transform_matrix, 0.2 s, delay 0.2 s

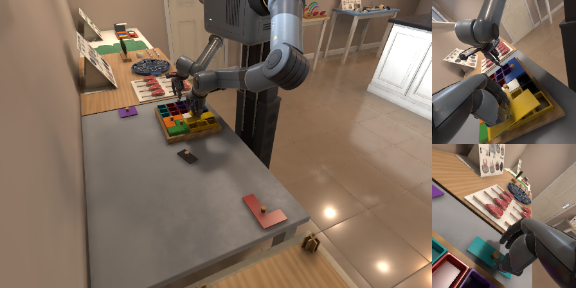R 169 -323 64, 0 1 -100, -24 -97 -1, 31, tips 17 23 124, 26 71 124, 6 70 125, -13 40 67. L 251 -24 113, 0 -3 -100, 19 98 -3, 5, tips 17 -36 123, 25 -58 124, 6 -58 124, -14 -42 56. Base. Camera 801 772 674, -50 -62 -61, -77 63 0
right matrix: 0.970 -0.242 0.000 0.169 -0.242 -0.970 0.006 -0.323 -0.002 -0.006 -1.000 0.064; gripper: 0.031; thumb: 0.017 0.023 0.124; index: 0.026 0.071 0.124; middle: 0.006 0.070 0.125; ring: -0.013 0.040 0.067
left matrix: -0.981 0.193 0.000 0.251 0.193 0.981 -0.026 -0.024 -0.005 -0.026 -1.000 0.113; gripper: 0.005; thumb: 0.017 -0.036 0.123; index: 0.025 -0.058 0.124; middle: 0.006 -0.058 0.124; ring: -0.014 -0.042 0.056
base: 0.000 0.000 0.000

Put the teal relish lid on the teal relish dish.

right matrix: 0.970 -0.245 0.000 0.168 -0.245 -0.970 0.002 -0.324 0.000 -0.002 -1.000 0.059; index: 0.026 0.070 0.124; ring: -0.013 0.041 0.066
left matrix: -0.958 0.285 -0.010 0.226 0.285 0.958 -0.023 -0.032 0.003 -0.025 -1.000 0.102; gripper: 0.000; thumb: 0.018 -0.048 0.119; index: 0.024 -0.053 0.122; middle: 0.006 -0.050 0.121; ring: -0.013 -0.042 0.056
